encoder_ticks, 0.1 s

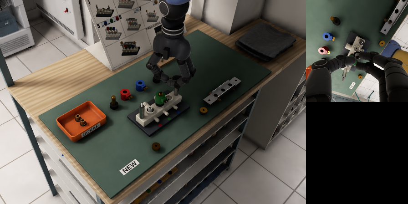R joints 119 23 -116 107 -70 23 -26, 718 -53 132, -3 -1 -100, -95 -30 4, 3, tips 0 -14 158, 15 14 161, -15 7 158. Torso joints 605. Base. Camera 297 534 785, 44 -53 -72, -75 -66 4
3406,2307,727,3266,1253,2311,1753,3,0,-14,158,15,14,161,-15,7,158,605,0,0,2048

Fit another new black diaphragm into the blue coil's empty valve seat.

3401,2305,725,3265,1254,2307,1755,0,0,-10,156,15,8,158,-15,8,158,605,0,0,2048
